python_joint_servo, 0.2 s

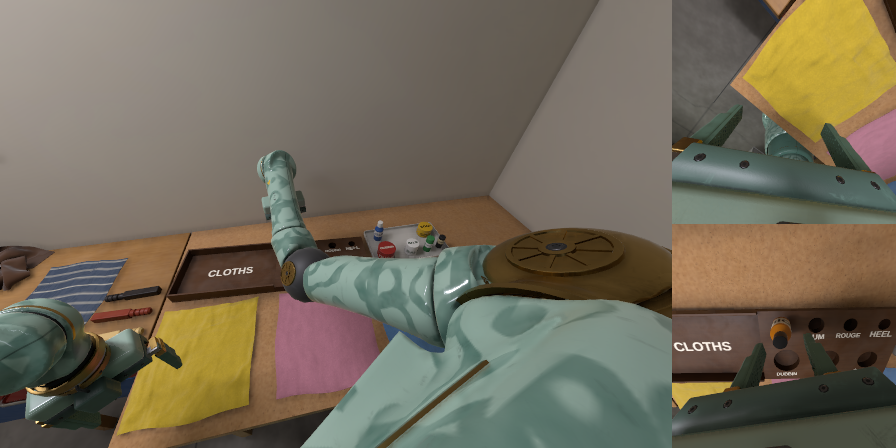R joints 59 -16 38 67 92 132 129, 579 -287 119, 1 0 -100, -41 -91 0, 54. L joints 83 36 -93 111 108 -102 107, 416 132 135, 0 0 -100, -1 -100 0, 110. Torso joints 359. Base. Head -43 43. Camera 119 -56 601, 54 -50 -68, -68 -73 0
right.servo_j([1.028, -0.271, 0.656, 1.166, 1.609, 2.304, 2.251])
right.gripper.move(0.054)
left.servo_j([1.450, 0.632, -1.616, 1.944, 1.885, -1.775, 1.870])
left.gripper.move(0.110)
torso.move(0.359)
base.move(0.000, 0.000, 0.000)
head.move(-0.750, 0.749)

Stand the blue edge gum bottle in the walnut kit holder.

right.servo_j([1.011, -0.246, 0.663, 1.269, 1.508, 2.434, 2.078])
left.servo_j([1.452, 0.631, -1.616, 1.945, 1.887, -1.776, 1.872])
head.move(-0.749, 0.750)
